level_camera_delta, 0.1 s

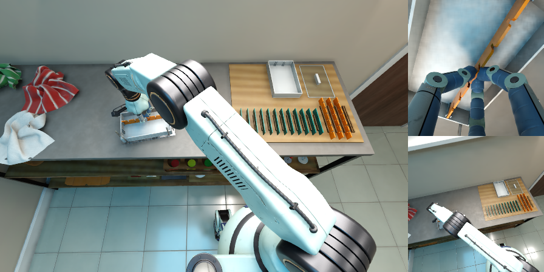R -261 701 426, 1 100 -1, -17 2 98, 0, tips 0 -7 146, 6 5 145, -4 5 146. Base. Camera 739, 0 90 43, 100 0 0

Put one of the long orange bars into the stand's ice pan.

R500502500500500500536t500529480i470481471m530480470 B500500500
